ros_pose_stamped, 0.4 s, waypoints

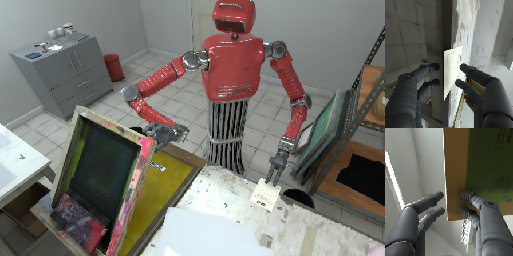R 508 -506 383, 57 -56 60, 43 -42 -80, 32, tips 18 -17 146, 18 31 150, -18 32 150, -18 -17 146. L 597 25 5, 66 -65 -38, 27 -27 93, 39, tips 18 28 146, 18 -26 147, -18 -26 147, -18 22 146. Camera 1097 -434 946, -72 12 -68, 21 98 -5
right_pose: {position: {x: 0.5079, y: -0.5063, z: 0.3829}, orientation: {x: -0.171, y: 0.411, z: -0.826, w: 0.345}}
right_gripper: {position: 0.0323}
right_thumb: {thumb_x: 0.0184, thumb_y: -0.0171, thumb_z: 0.1465}
right_index: {index_x: 0.0184, index_y: 0.0312, index_z: 0.1496}
right_middle: {middle_x: -0.0184, middle_y: 0.0321, middle_z: 0.1497}
right_ring: {ring_x: -0.0184, ring_y: -0.0168, ring_z: 0.1464}
left_pose: {position: {x: 0.5966, y: 0.0250, z: 0.0045}, orientation: {x: 0.766, y: 0.320, z: 0.215, w: 0.514}}
left_gripper: {position: 0.0387}
left_thumb: {thumb_x: 0.0184, thumb_y: 0.0282, thumb_z: 0.1465}
left_index: {index_x: 0.0184, index_y: -0.0265, index_z: 0.1468}
left_middle: {middle_x: -0.0184, middle_y: -0.0265, middle_z: 0.1468}
left_ring: {ring_x: -0.0184, ring_y: 0.0217, ring_z: 0.1464}

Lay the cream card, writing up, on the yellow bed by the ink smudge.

right_pose: {position: {x: 0.5329, y: -0.5315, z: 0.3965}, orientation: {x: -0.135, y: 0.320, z: -0.866, w: 0.360}}
right_gripper: {position: 0.0248}
right_thumb: {thumb_x: 0.0184, thumb_y: -0.0172, thumb_z: 0.1465}
right_index: {index_x: 0.0184, index_y: 0.0220, index_z: 0.1474}
right_middle: {middle_x: -0.0184, middle_y: 0.0211, middle_z: 0.1475}
right_ring: {ring_x: -0.0184, ring_y: -0.0175, ring_z: 0.1471}
left_pose: {position: {x: 0.5952, y: 0.0261, z: 0.0059}, orientation: {x: 0.765, y: 0.320, z: 0.216, w: 0.515}}
left_gripper: {position: 0.0225}
left_thumb: {thumb_x: 0.0184, thumb_y: 0.0201, thumb_z: 0.1464}
left_index: {index_x: 0.0184, index_y: -0.0171, index_z: 0.1468}
left_middle: {middle_x: -0.0184, middle_y: -0.0171, middle_z: 0.1468}
left_ring: {ring_x: -0.0184, ring_y: 0.0139, ring_z: 0.1464}
